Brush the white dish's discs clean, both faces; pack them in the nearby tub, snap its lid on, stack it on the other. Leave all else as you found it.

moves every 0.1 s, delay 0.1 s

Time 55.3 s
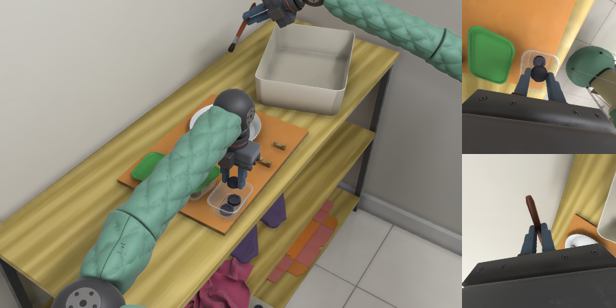C542 R510680589419552525555584502011e666689529 L501724471500600500587500451032e446682358

L500523499499499500500e500513505
L500529499e500515505
L500525499
L500516499
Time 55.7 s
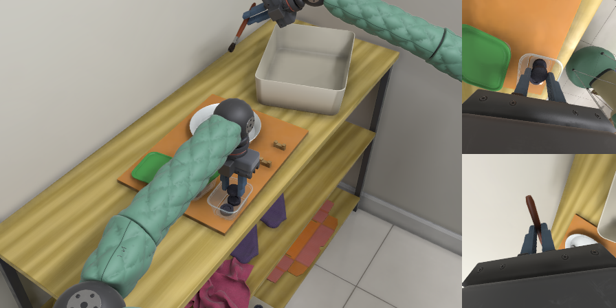C542 R510680589419552525555584502011e666689529 L501733471500600499587499452032e446687358

L500506499501500500510
L501500498501500500505
hold
hold
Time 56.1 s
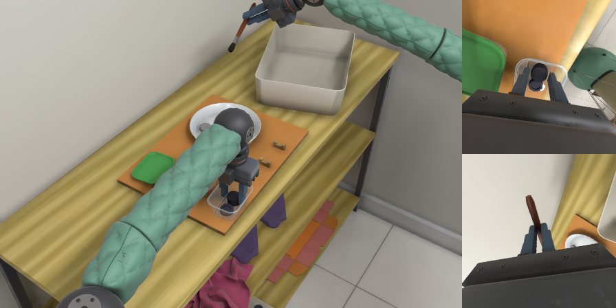C542 R510680589419552525554584502011e666689529 L501737471500600500587500452041e445688358

hold
hold
L500497499
L500487499
L500474500
